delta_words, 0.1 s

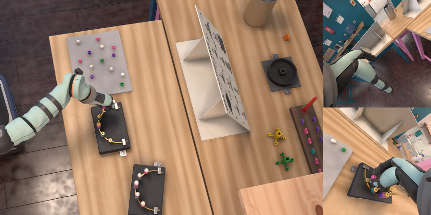R -37 1794 729, 0 100 0, 99 0 -13, 8, tips 13 29 104, 20 49 105, 6 49 105. L -310 1559 1345, 0 100 0, -94 0 -34, 81, tips 13 10 103, 18 -89 104, 3 -90 105. Base. Camera 1874, 9 92 38, 100 -9 0

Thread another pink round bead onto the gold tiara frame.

R left 1 down 3 near 1 close 8t501509498i499495499m500497499 L right 0 tipaway 0
